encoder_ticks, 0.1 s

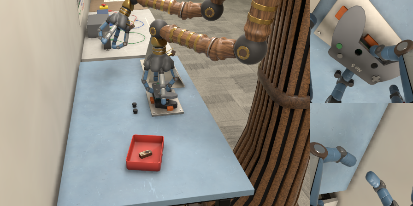R joints 46 12 -26 90 33 -79 -14, 711 -373 188, 48 31 -82, 88 -17 45, 33, tips 0 -26 163, 143 0 160, 0 26 163, -146 0 158. L joints -63 3 22 91 -1 -94 50, 439 -83 76, 0 0 -100, -99 -16 0, 51, tips 0 36 178, 116 0 177, 0 -35 178, -116 0 177. Torso joints 677. Base. Camera 422 1212 740, 3 -87 -49, -100 -2 -2
2569,2184,1751,3074,2422,1150,1893,33,0,-26,163,143,0,160,0,26,163,-146,0,158,1329,2084,2300,3088,2032,978,2622,51,0,36,178,116,0,177,0,-35,178,-116,0,177,677,0,0,2048

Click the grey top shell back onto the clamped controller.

2569,2185,1751,3074,2422,1150,1893,33,0,-26,164,147,0,156,0,26,162,-146,0,158,1330,2085,2299,3074,2033,993,2622,36,0,6,162,116,0,177,0,8,153,-116,0,177,677,0,0,2048
